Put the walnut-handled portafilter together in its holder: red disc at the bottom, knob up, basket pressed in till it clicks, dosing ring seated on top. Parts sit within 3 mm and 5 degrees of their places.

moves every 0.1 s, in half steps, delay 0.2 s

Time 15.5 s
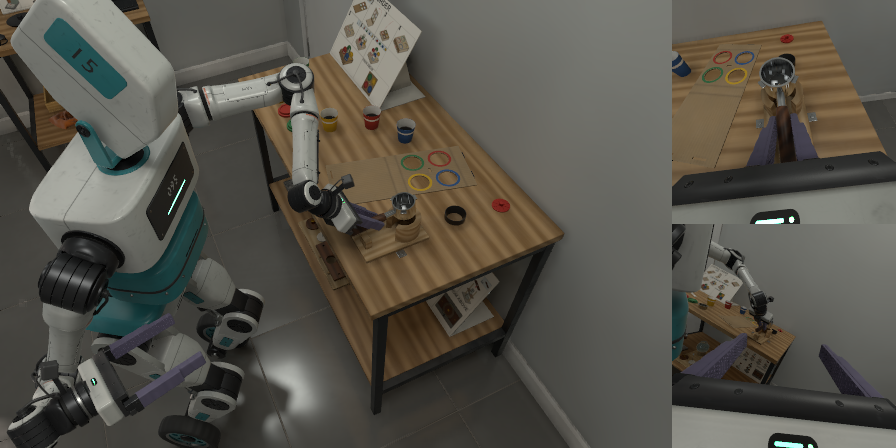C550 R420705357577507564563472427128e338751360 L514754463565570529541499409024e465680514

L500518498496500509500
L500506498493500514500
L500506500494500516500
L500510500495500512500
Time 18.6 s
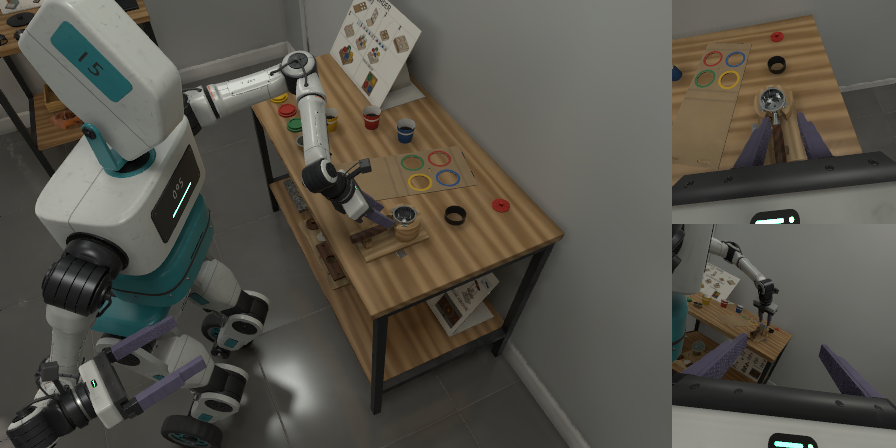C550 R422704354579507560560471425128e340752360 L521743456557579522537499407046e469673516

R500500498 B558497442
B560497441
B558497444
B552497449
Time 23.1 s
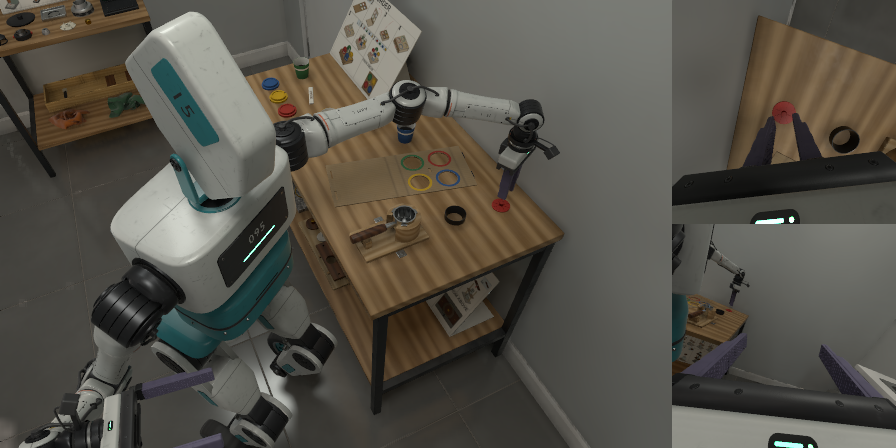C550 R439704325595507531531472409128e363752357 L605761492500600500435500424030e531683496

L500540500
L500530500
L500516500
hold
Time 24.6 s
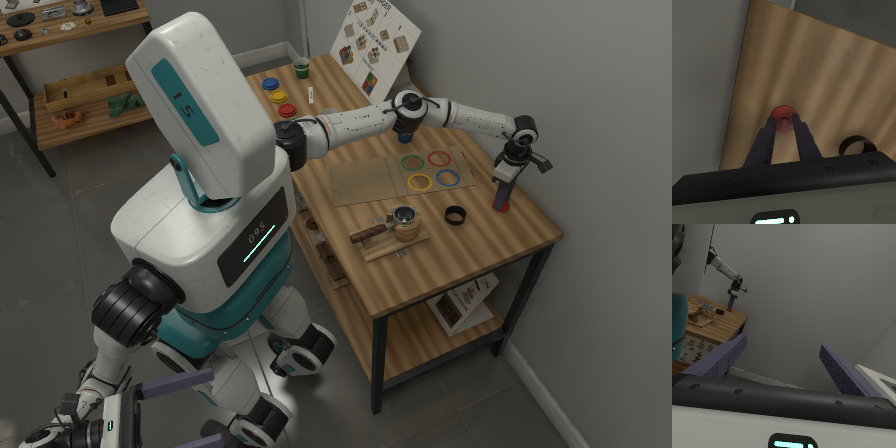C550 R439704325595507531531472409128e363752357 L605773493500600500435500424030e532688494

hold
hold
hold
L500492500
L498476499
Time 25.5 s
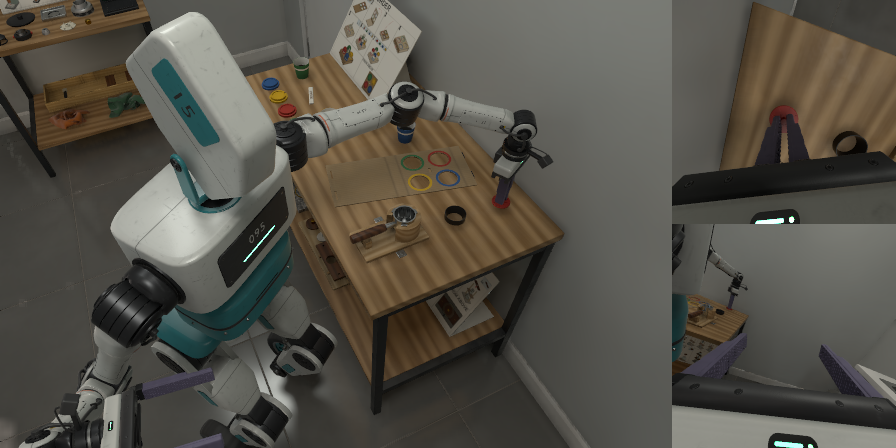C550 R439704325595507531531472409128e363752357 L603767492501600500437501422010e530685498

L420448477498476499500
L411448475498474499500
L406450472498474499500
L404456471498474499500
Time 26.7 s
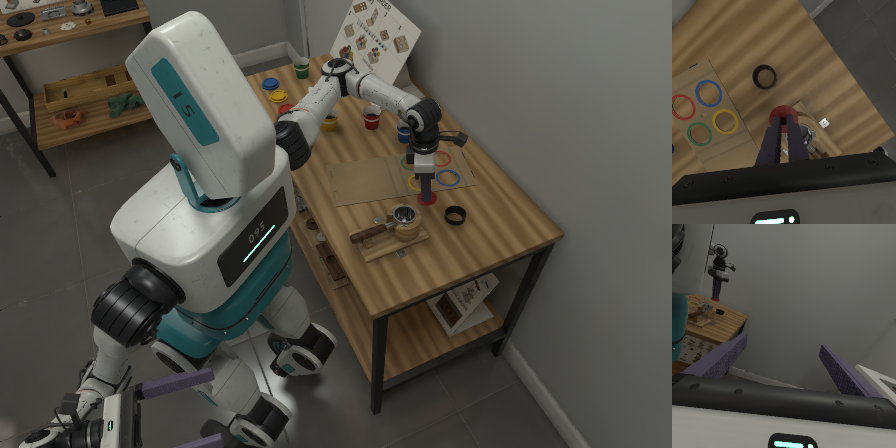C550 R439704325595507531532472409128e363752358 L544744475512599499489501401010e491689533

L462512489499490502500
L483506496
hold
hold
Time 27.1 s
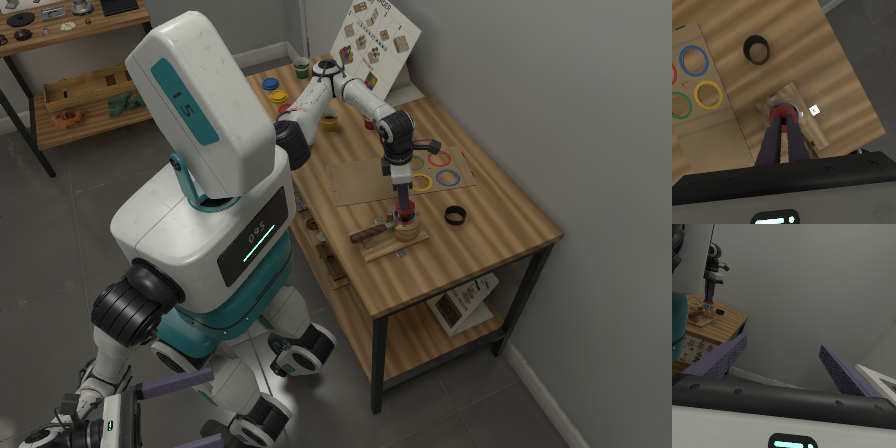C550 R439704325595507531531472409128e364752358 L531747471513599500500500400010e484691535

L504512499
L506524499
L504530499
L502530500
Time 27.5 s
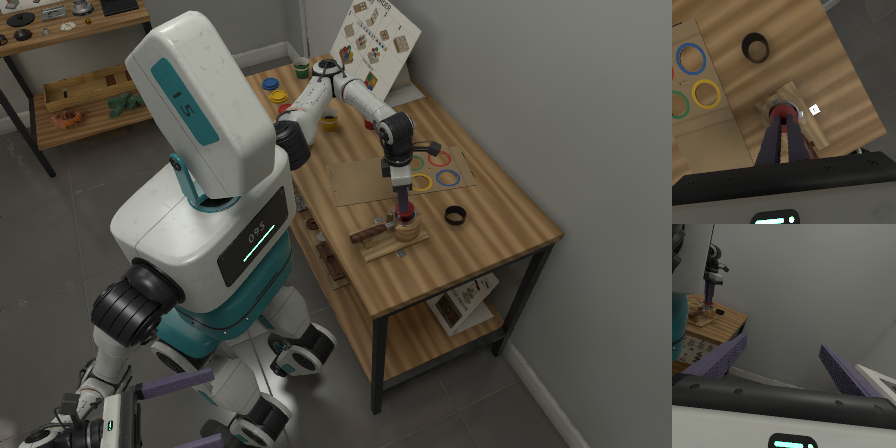C550 R439704325595507531531472409128e364752358 L532749471512599500500500400010e484691535

L500530500500500506500
L500530500499500513500
L500530500499500513500
L500530500501500510500
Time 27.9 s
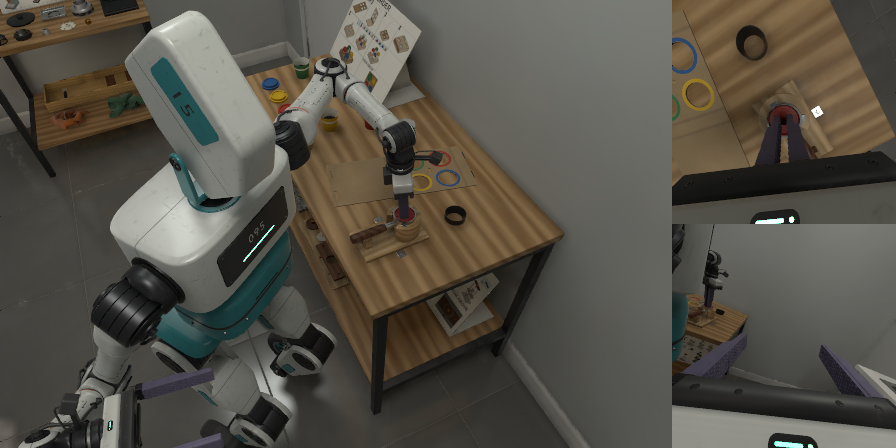C550 R439704325595507531531472409128e364752358 L532756471508600500500500400010e485690535

L500528500500500508500
L502522500500500506500e511504495
L500512500
hold
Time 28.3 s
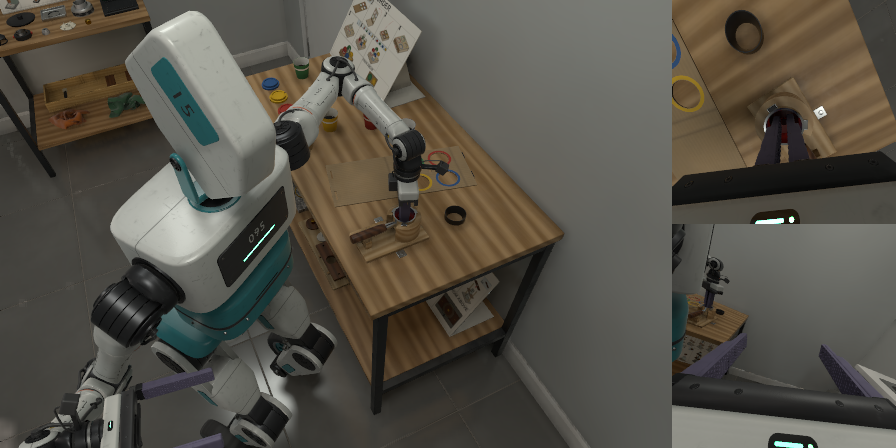C550 R439704325595507531531472409128e364752358 L532763471501600500500500400010e490688533

hold
L500500500500500500510
L500500500500500500509
hold
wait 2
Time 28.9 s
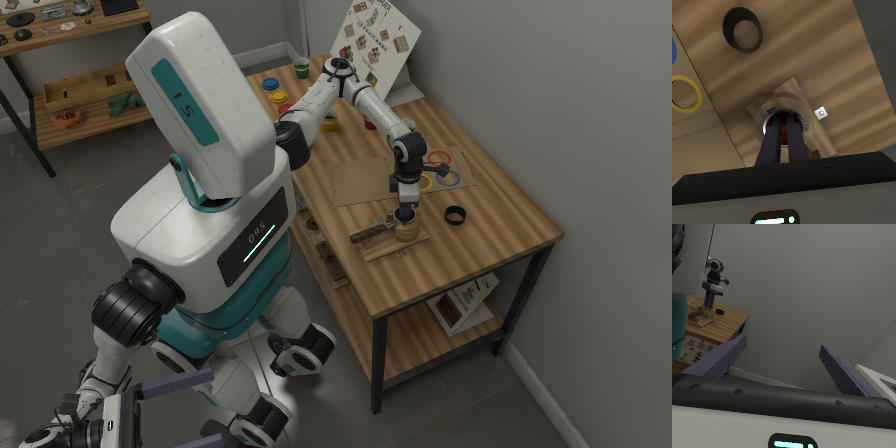C550 R439704325595507531531472409128e363752357 L532764471500600500500500400010e490689533

hold
L500492500
L500476500
L500454500
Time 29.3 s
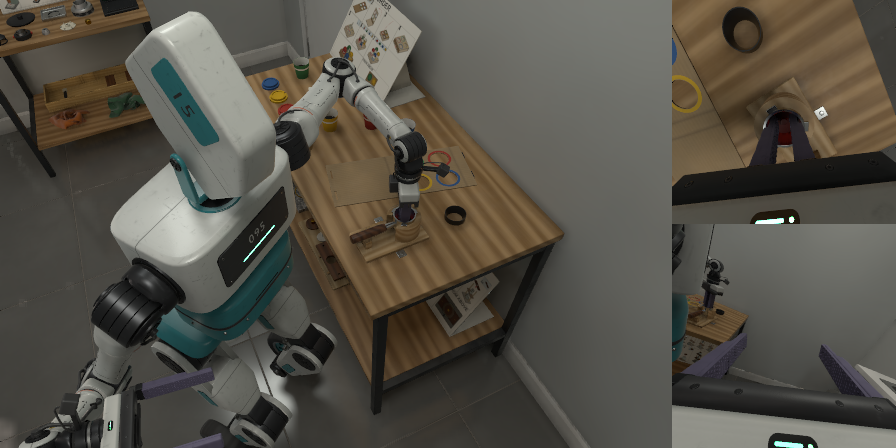C550 R439704325595507531531472409128e363752358 L532763471500600500500500400019e490689533

L500428500
L500426500
L498446500
L498470500
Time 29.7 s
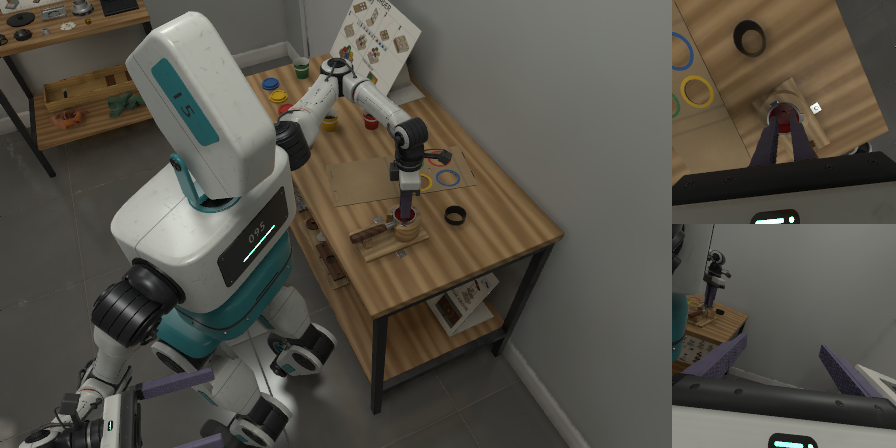C550 R439704325595507531531472409128e363752358 L532753471500600499500499400019e490689533

L500488500
hold
hold
L500500500
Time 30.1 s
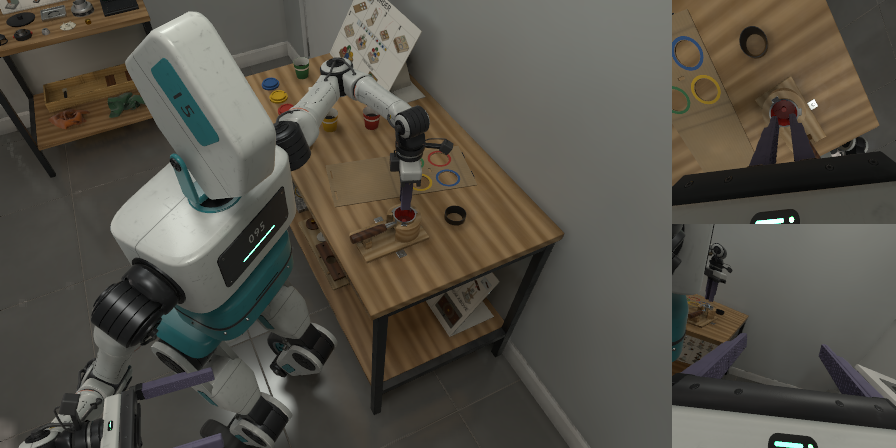C550 R439704325595507531531472409128e363752358 L532745471500600499500499400019e490689533

B499500502
B498500509
B498500519
B497500529
B496500537
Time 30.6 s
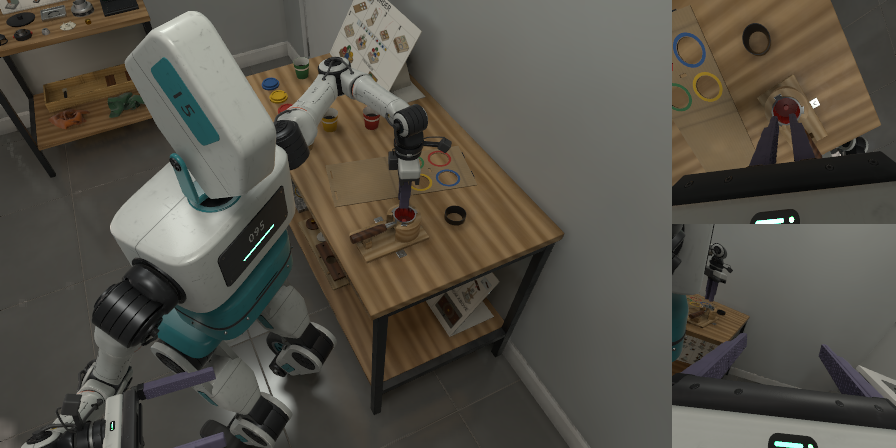C550 R440704326594507533533472410128e364752357 L530745474500600500502500400019e489688534

L499500502 B495500546
B495500554
R502500501 B494499560
B493499566
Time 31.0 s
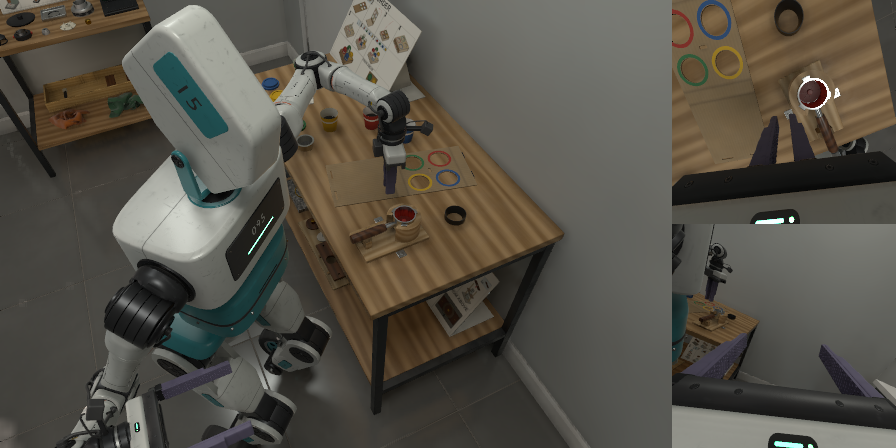C550 R449704330589507544544472415128e369752352 L521745488500600500514500401019e473689542

B492499571
L498500500500498500500 B492500575
B492500577
B492500578
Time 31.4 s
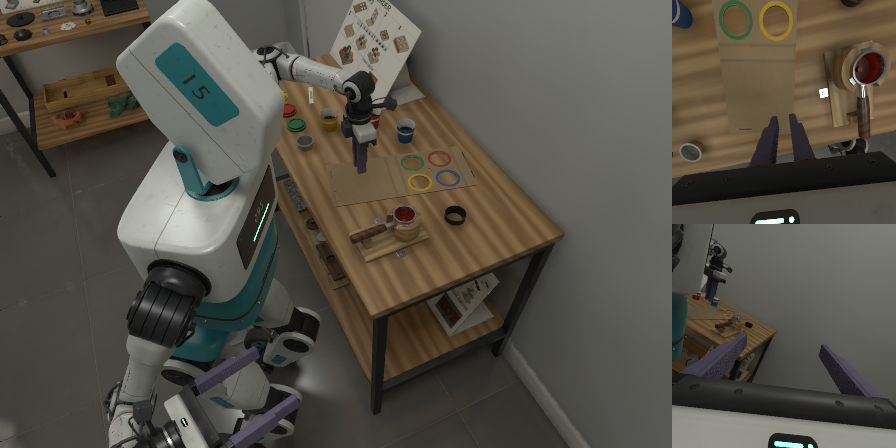C550 R464704340578507562561472426128e381752344 L500745509500600499535499406019e444689551

B492499578
R500500500500500500500 B492499577
B492499575
B492500571
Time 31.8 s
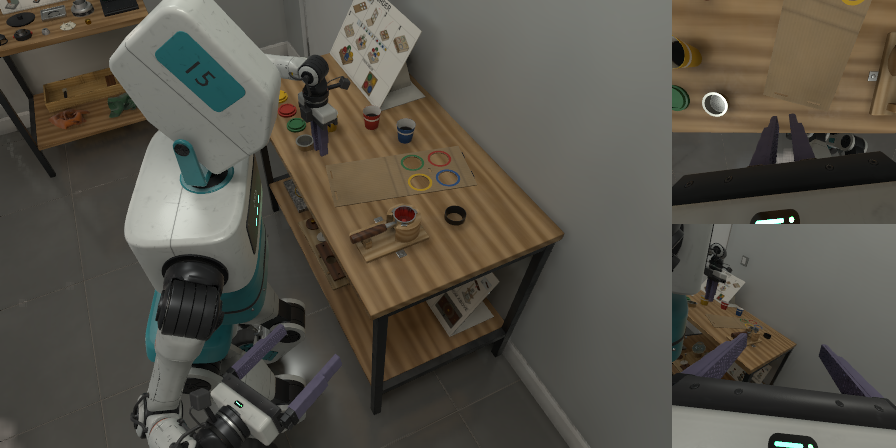C550 R478704354561507579577472443128e396752338 L472745527500600499557499418019e407689555

B493500566
R500500498 B494500560
B494499554
B495499546
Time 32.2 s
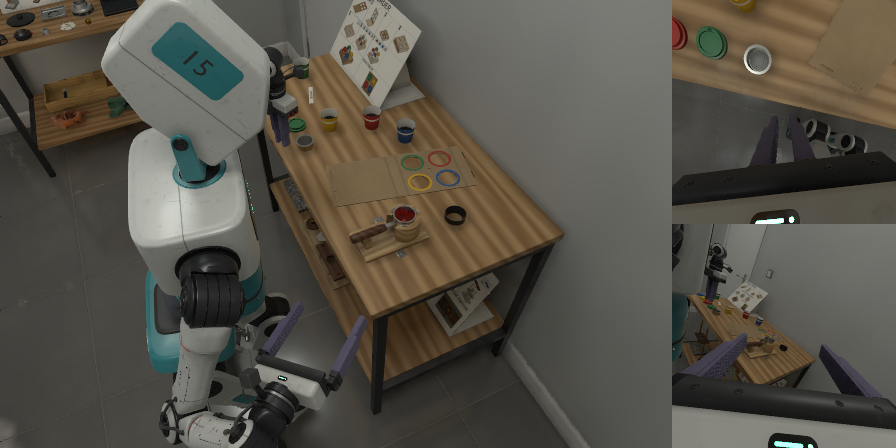C550 R486704368544507589587472459128e410752336 L447745536501600499572499430019e373689550

L502500500 B496500538
L502500501 B497500529
R500500500 B498500519
R500500498 B499500509
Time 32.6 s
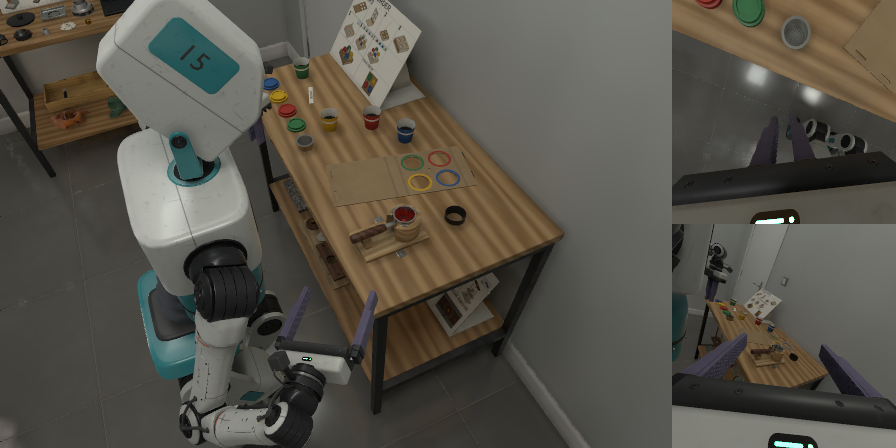C550 R491704380530507595592472473128e420752337 L426745540501600500582499443019e352689542

R500500498 L502500500500502502500
hold
L502500500500500500500
hold
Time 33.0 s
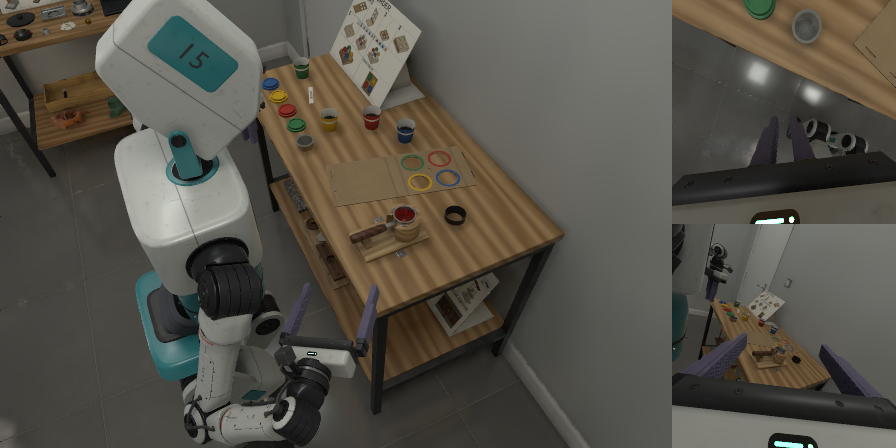C550 R491704381527507596593472476128e422752337 L422745540500600500583500444019e348688540

hold
L510502508503500497540
L523506519509502494540
L541510533517504487540
L557514543524506481540
